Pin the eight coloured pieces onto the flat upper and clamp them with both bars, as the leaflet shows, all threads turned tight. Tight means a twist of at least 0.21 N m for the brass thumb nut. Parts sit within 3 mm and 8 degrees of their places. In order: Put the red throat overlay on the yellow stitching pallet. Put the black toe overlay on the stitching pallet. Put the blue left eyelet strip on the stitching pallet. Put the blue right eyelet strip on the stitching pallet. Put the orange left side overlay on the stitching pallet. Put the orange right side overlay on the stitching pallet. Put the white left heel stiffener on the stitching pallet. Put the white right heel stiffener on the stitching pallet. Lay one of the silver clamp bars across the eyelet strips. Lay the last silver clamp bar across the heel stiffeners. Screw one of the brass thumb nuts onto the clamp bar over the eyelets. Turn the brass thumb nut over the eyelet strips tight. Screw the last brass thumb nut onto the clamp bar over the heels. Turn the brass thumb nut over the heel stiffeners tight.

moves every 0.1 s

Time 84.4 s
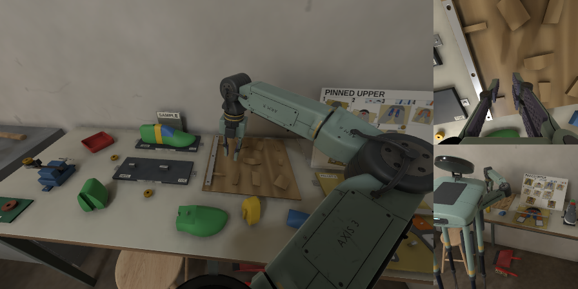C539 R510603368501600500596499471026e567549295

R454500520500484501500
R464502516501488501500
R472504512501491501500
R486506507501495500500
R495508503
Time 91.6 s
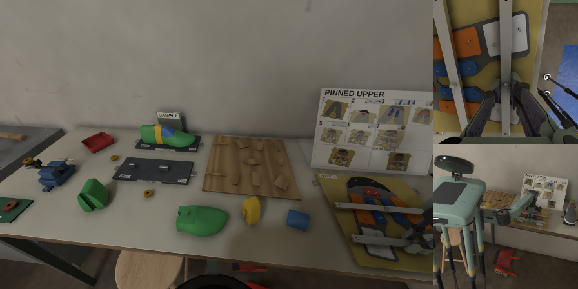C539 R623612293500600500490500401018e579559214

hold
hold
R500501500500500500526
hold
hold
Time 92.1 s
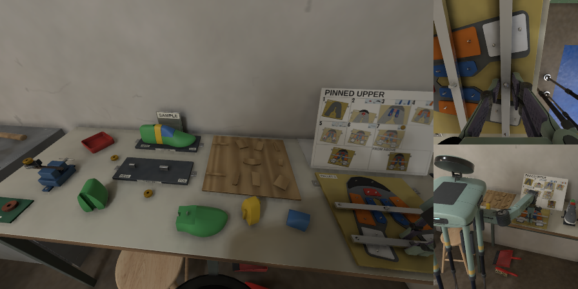C539 R623612292500600500490500401028e579559213

hold
hold
hold
R500498500
R500488500
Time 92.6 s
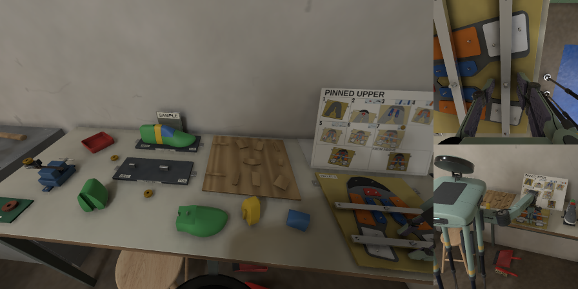C539 R623612292500600500490500401044e579559213

R500476500
R497466501500499500500
R491462504500495500500
R474471512500487500500
R457485519499479500500
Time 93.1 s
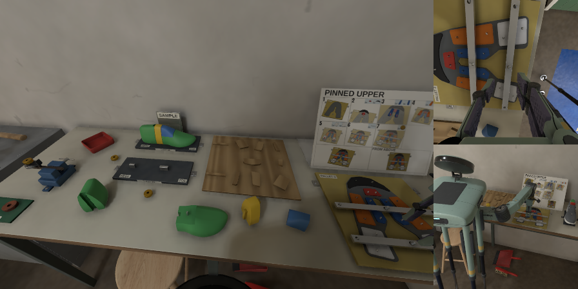C539 R616596296500600500503500400044e577551215

R445495525499473500500
R440499527500470501500
R437501527500468501500
R437501528500468501500
R437500528500468501500
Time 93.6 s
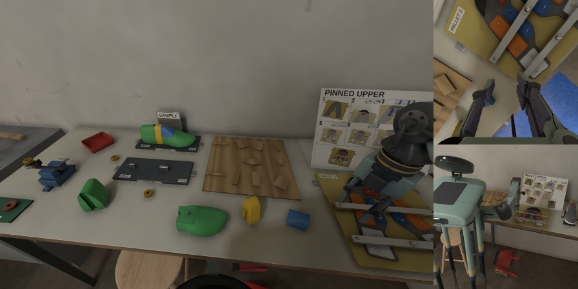C539 R585595310501600500554499416044e579550220

R437500528500469501500e509504529
R435501527500468501500
R437501526500469501500
R437500524500469501500
R434500523500468501500
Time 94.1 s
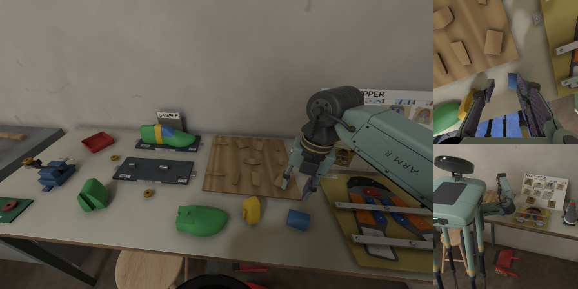C539 R551595323501600499591499459044e583550238

R435500520500468501500
R432500518501467501500
R433500514501468501500
R432500511500468501500
R434501508500469501500
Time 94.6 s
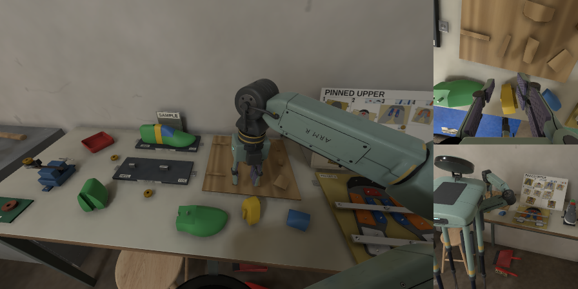C539 R516595331501600500599499517044e580547265

R432501506500469501500
R431500504500469501500
R433500502500469501500
R433500501500469501500
R433500501500469501500
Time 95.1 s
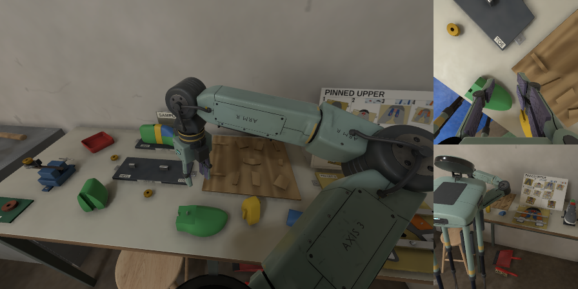C539 R480595333501600499574500567044e565545296

R432500501500469501500
R432500501501469501500
R439500501501472501500
R445501501500475501500e452505534
R456508501500480501500e461510527
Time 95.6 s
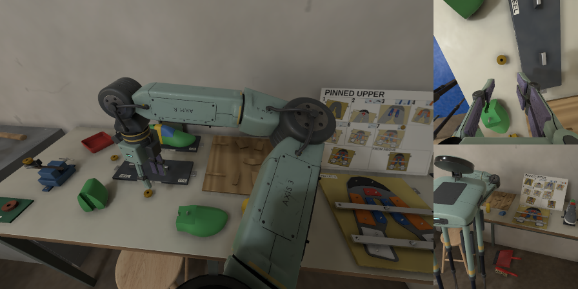C539 R448596333501600499531500595044e539544319

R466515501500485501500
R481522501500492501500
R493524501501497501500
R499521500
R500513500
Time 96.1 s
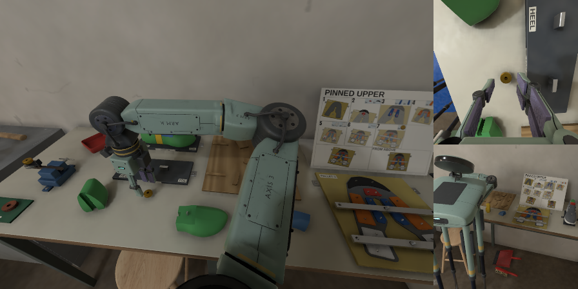C539 R441606333500600500520500598044e531550325

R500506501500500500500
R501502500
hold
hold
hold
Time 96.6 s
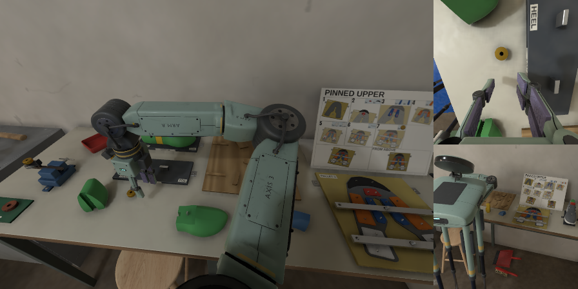C539 R441607333500600500520500598044e531551326

R499501501
R495506500
R491512500
R491514500
R493513500
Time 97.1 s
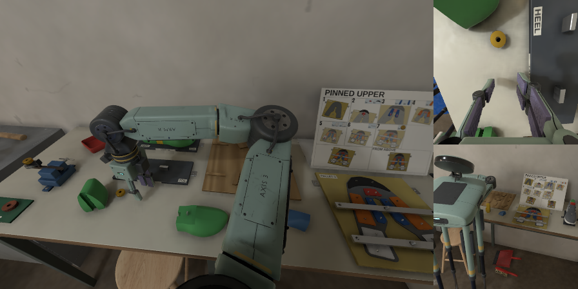C539 R438612333500600500520500598044e529552327

R497510499
R499508500
R500505500
hold
hold
hold
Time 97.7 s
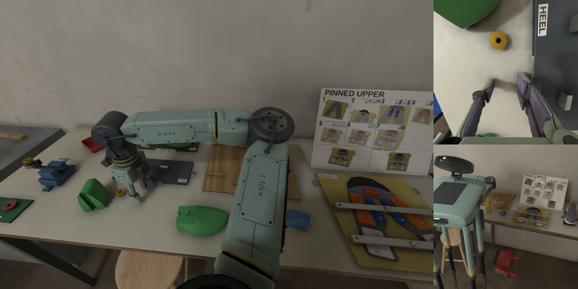C539 R437615333500600500520500598044e528554328

R499487501
R496475501
R480473500
R464480500500496500500
R458489501500482500500
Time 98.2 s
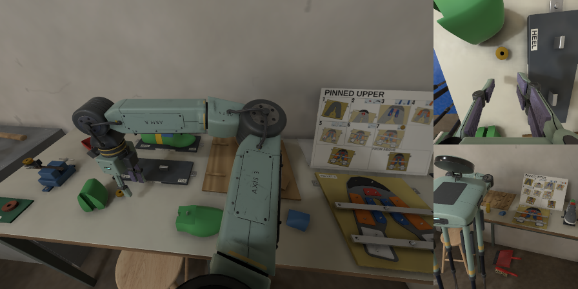C539 R430605334500600500518500598044e520549329

R463497502500469500500
R475502502500464500500
R485504501500467500500
R493506501501478501500
R498508500501491501500
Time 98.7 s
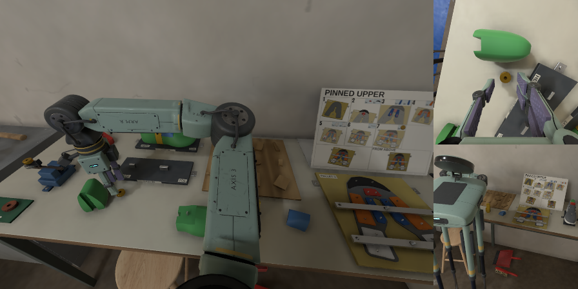C539 R417606334500600500466500594044e508553333

R500506500500498500500
hold
R500500500500500500500
hold
R500501500
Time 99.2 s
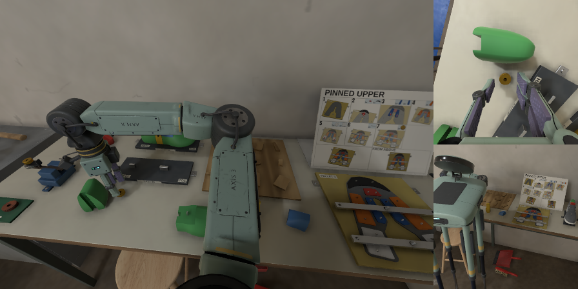C539 R418607334500600500464500593044e508554333

R501507500
R501513499
R501515499
R501513499
R500510500
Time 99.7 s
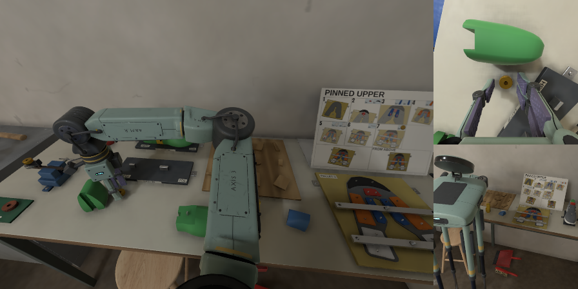C539 R418613334500600500464500593044e508557334

R500507500
R500504500
hold
hold
R500500500500500500468
hold
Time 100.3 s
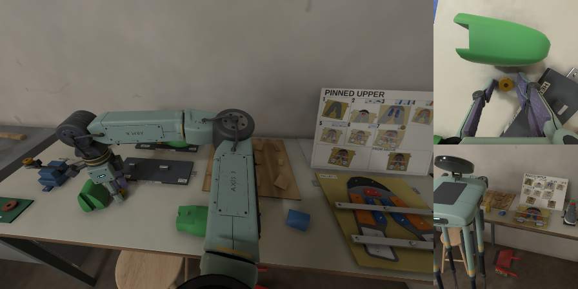C539 R418615334500600500464500593044e508558334

hold
hold
hold
hold
hold
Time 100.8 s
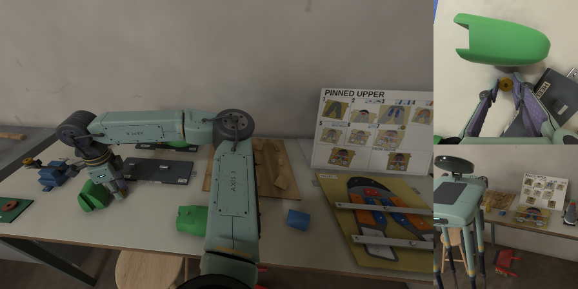C539 R418615334500600500464500593027e508558334

hold
R500498500
R500488500
R500475500
R501463500
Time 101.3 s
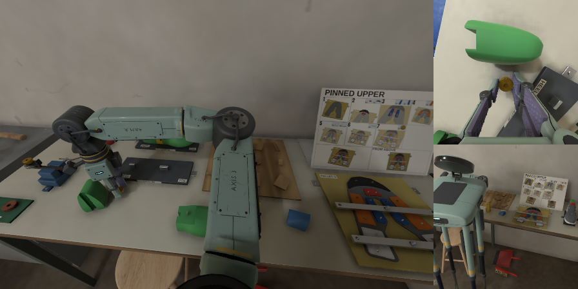C539 R418610334500600500464500593026e508555333

R506459501
R523467502
R542478504
R558489506
R565497507
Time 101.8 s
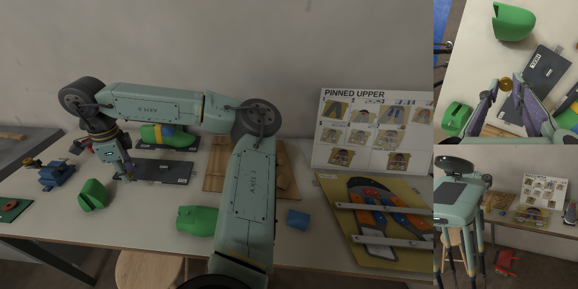C539 R433595335499600501464499593026e523550328

R569501506e562513479
R570501506e561512473
R571501507e560499462
R570501507e557498457
R571500506e552500454
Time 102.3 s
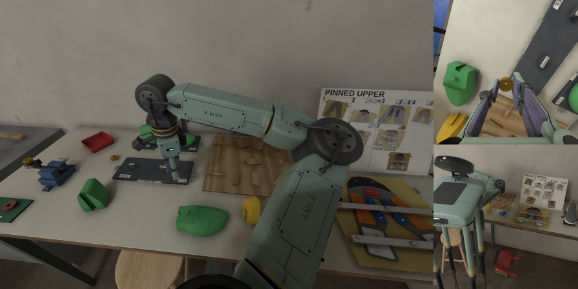C539 R470595339499600500464499593026e555552312

R569500506e546498451
R570500506e542502450
R570501504500499499500e535501449
R569501502500498499500e530498447
R570500500500497499500e526500447
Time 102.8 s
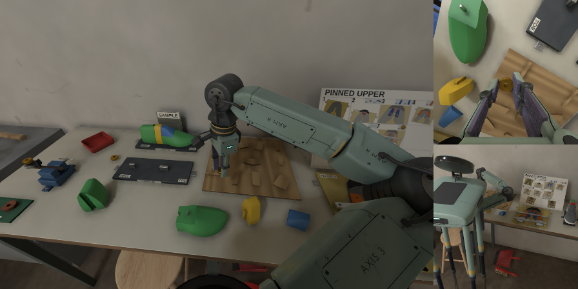C539 R507596341499600500463500593026e575553284

R569499497500496500500e520497448
R570500495500496499500e517501450
R569500493500495499500e511496451
R570501490500494499500e508498453
R569500488500493499500e507503458
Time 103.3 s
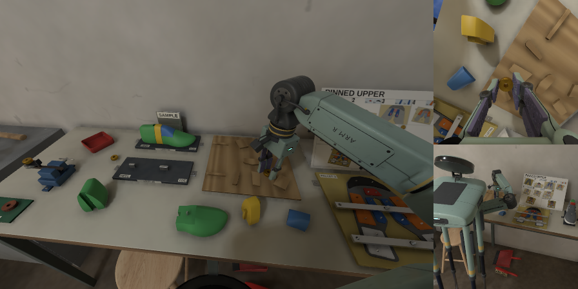C539 R543595337499600500455500589026e583552258

R569500486500492499500e503498459
R568500484500491499500e501498463
R567500483500490499500e501504470
R569500483500490499500e500503475
R566500484500491499500e497494480
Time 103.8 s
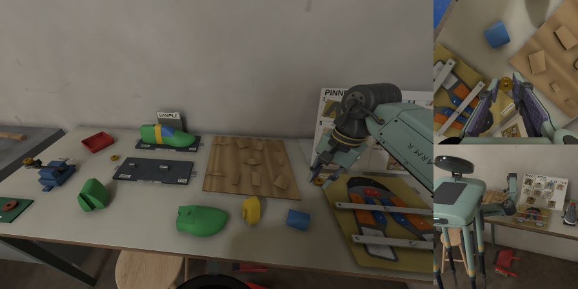C539 R579596329499600500441499581026e584554240

R567499483500491499500e498497485
R567500483500490499500e500503492
R566501484500491499500e501506497
R561501485500491499500
R553503487500492499500
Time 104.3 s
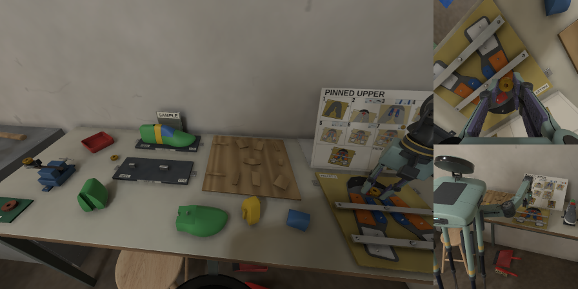C539 R613595319499600500429499570026e584555236

R544508490500494499500
R526516495500496499500
R512523499
R503520501
R500512501
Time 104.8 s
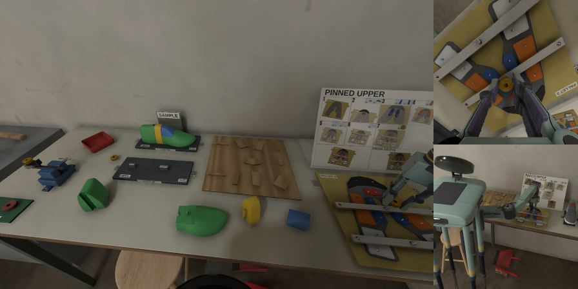C539 R626604316500600500425499566026e585560237

R499505501
R500503501
hold
hold
hold
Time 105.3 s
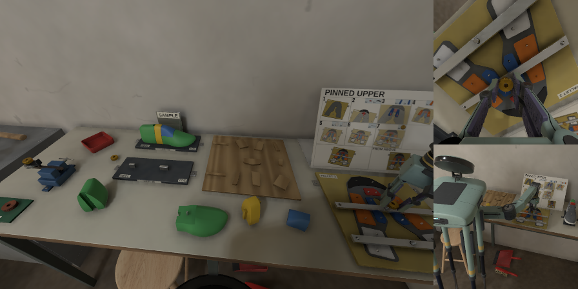C539 R626605316500600500425499566026e585561237

R499502501
R499504501
R499505500
R500505500
R500505500
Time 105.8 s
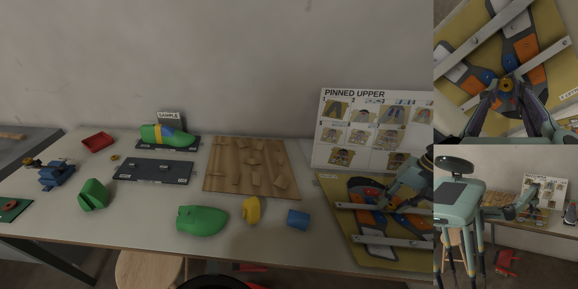C539 R626608316500600500425499566026e586562237

R500503500
hold
hold
R499502501499524500500
R499502501499548500500
R499502501500560500500
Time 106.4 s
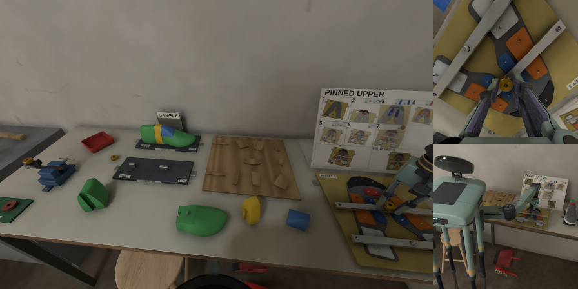C539 R626608316500600500450500586026e586561237

R499502501500561500500
R499502501500562500500
R499502501500562500500
R500502502500562500500
R500502502500562500500
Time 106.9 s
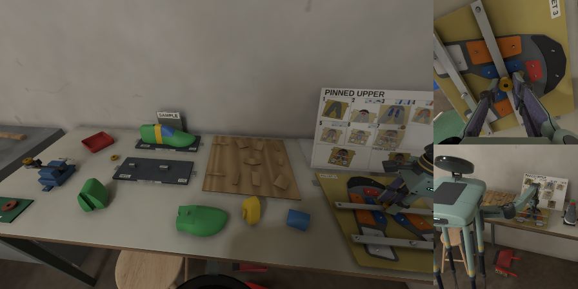C539 R626608317500600500553500585026e585558237

R500502502500562500500
R500502502500561500500
R500502501500561500500
R500502501500562500500
R500502501500561500500
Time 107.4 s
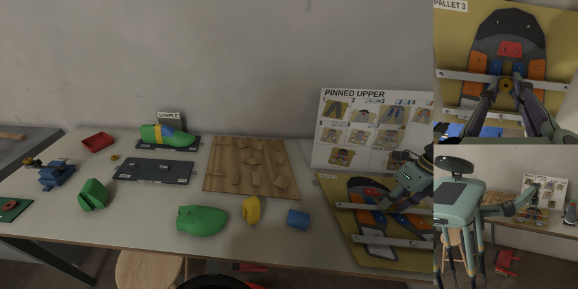C539 R626608317500600500600500491026e584554237

R500502501500561500500
R500502501501561500500
R501502501500561500500
R501502501500561500500
R500502501500562500500
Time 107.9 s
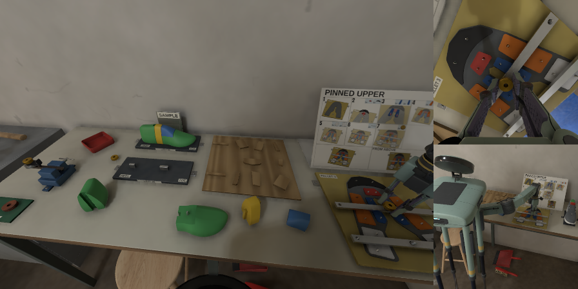C539 R626608317500600500538500407026e583549238

R500502500500562500500e499496500
R500502500500561500500e500500499
R500502500500561500500
R500502500500561500500e501502499
R500502500500561500500
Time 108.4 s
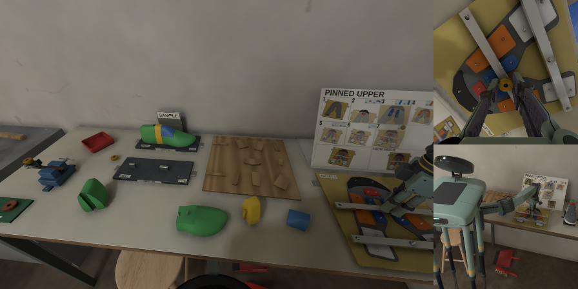C539 R626608316500600500434500425026e582548238

R500502500500560500500e499497500
R499502500500561500500
R499502500500557500500e498496500
R499502500500537500500
R500502500500514500500
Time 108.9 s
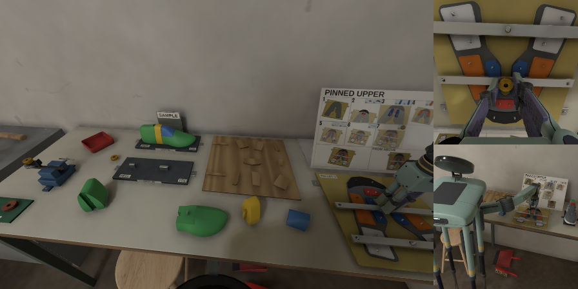C539 R626608316500600500401500510026e581546238

hold
hold
R500502501500498500510
R500502501500495500509
R500502501500489500500
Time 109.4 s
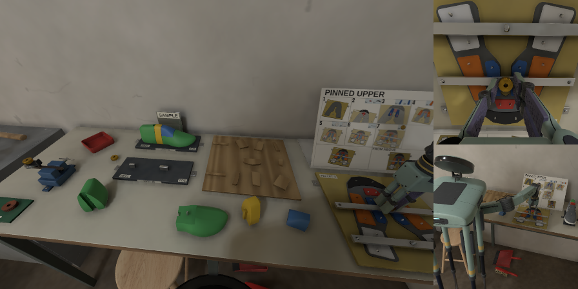C539 R626609317500600500400500508033e581546238

R500500500500481500500
R500499500500465500500
R500500500500450500500
R500500500500444500500
R500500500500442500500
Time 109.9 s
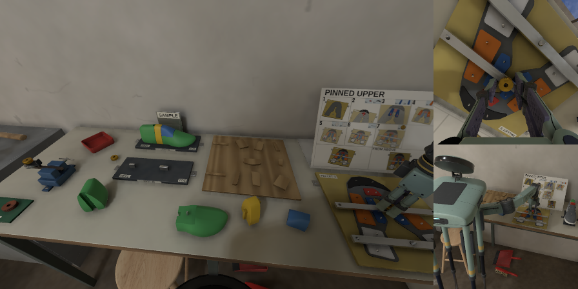C539 R626608317500600500423500436035e582549237

R500500500500442500500
R500500500500442500500
R500500500500442500500
R500500500500442500500
R500500500500442500500
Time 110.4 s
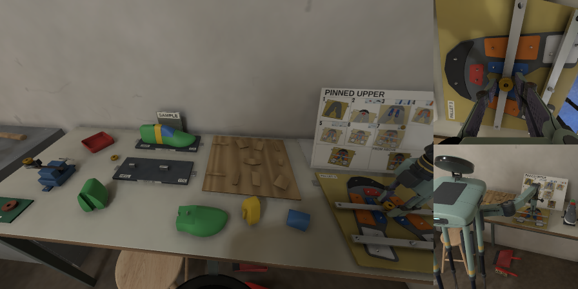C539 R626608317500600500517500401035e584554237

R500501500500442500500
R500500500500442500500
R500500500500442500500
R500500500500442500500
R500500500500441500500
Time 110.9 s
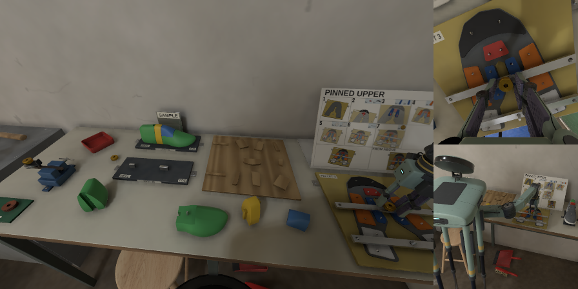C539 R626608317500600500594500467035e585558237

R500500500500441500500
R500500500500442500500
R499500500500442500500
R500500500500441500500
R500500500500442500500
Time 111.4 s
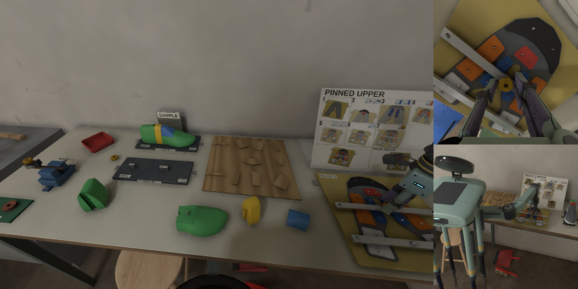C539 R626608317500600500576500565035e585561237

R500500500500441500500
R500500500500442500500
R500500500500443500500
R500500500500442500500
R500500500500446500500
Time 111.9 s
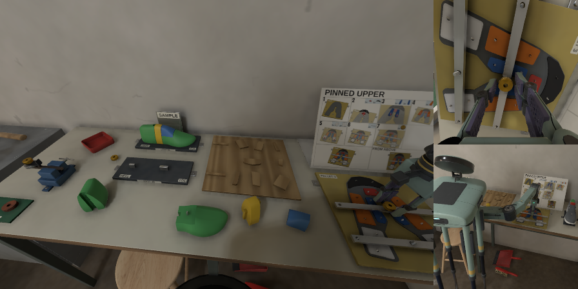C539 R626608317500600500481500598035e586563237

R500500500500465500500
hold
hold
hold
R500500500500502500480
R500500500500504500500
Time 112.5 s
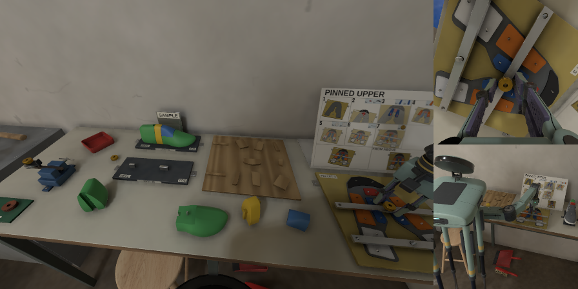C539 R626608317500600500462500592035e586564237

R500500500500511500500
R500500500500519500500
R500500501500535500500
R500500500500550500500
R500500500500557500500e500499500
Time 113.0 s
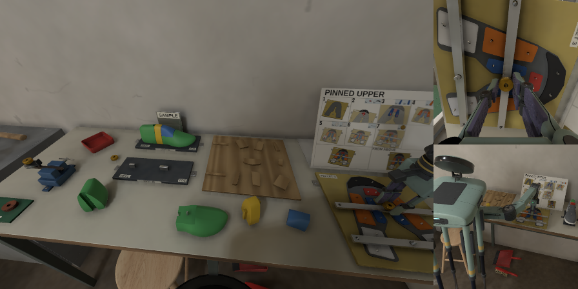C539 R626608316500600500511500599026e586563237

R500500501500557500500
R500500501500558500500
R500500501500558500500
R500500500500558500500
R500500500500558500500
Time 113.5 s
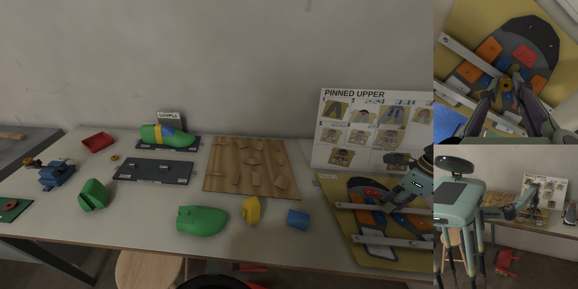C539 R626609316500600500591500541026e586561237

R500500500500559500500
R500500501500559500500
R500500501500558500500
R500500500500557500500
R500500500500558500500
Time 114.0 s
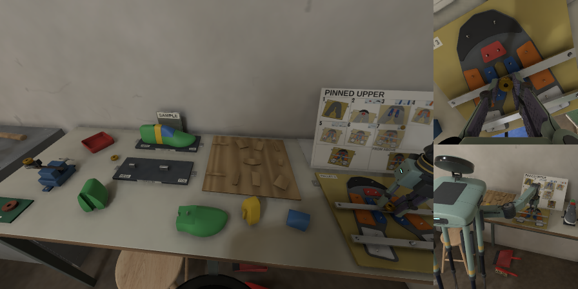C539 R626609317500600500580500440026e585558237

R500500500500558500500
R500500500500559500500
R500500500500559500500
R500500500500558500500
R500500500500558500500
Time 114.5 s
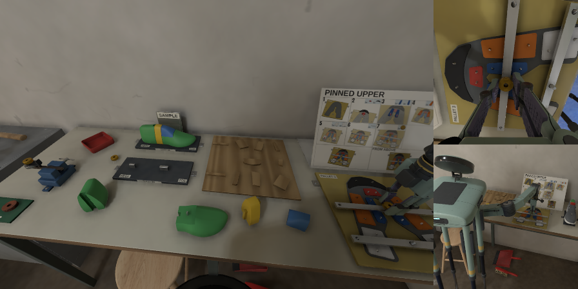C539 R626609317500600500489500401026e584553237

R500500500500559500500
R500500500500558500500e498494501
R500500500500559500500
R500500500500558500500
R500500500500558500500
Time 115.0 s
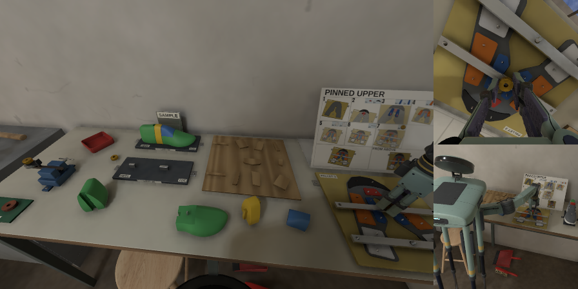C539 R626608317500600500408500461026e582549237

R500500500500554500500
R500500500500536500500
hold
hold
hold
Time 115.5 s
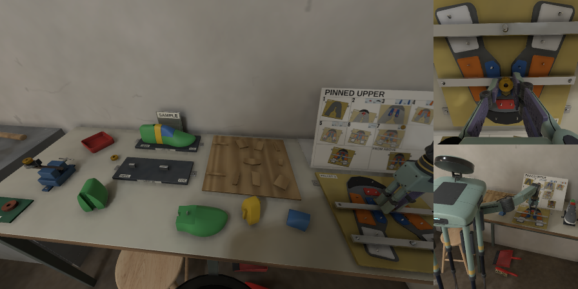C539 R626608316500600500401500512026e581546238

R500500501500498500510
R500500501500496500509
R500500500500490500500
R500500499500481500500
R500500499500464500500
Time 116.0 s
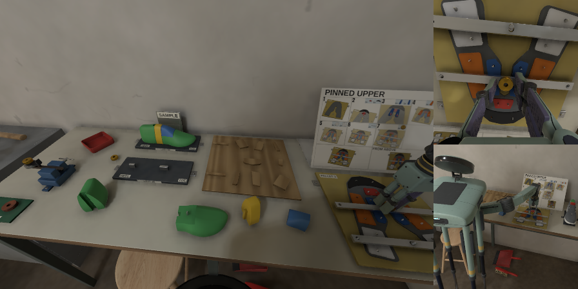C539 R626608317500600500400500497035e582547238

R500500500500450500500
R500500500500444500500
R500500500500441500500
R500500500500441500500
R500500501500442500500
